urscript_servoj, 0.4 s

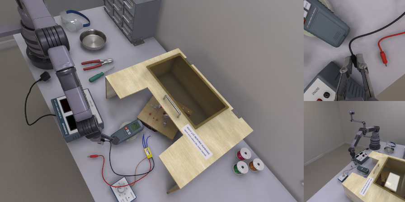R joints 3 75 55 15 52 117, 591 7 57, 1 20 -98, 77 -62 -12, 9. Camera 862 -101 868, -34 42 -84, 56 81 18
servoj([0.0572, 1.3014, 0.9616, 0.2637, 0.8992, 2.0383])
rq_move(229)

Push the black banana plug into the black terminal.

servoj([0.1442, 1.1372, 1.3693, 0.8077, 0.6324, 1.4623])
rq_move(255)
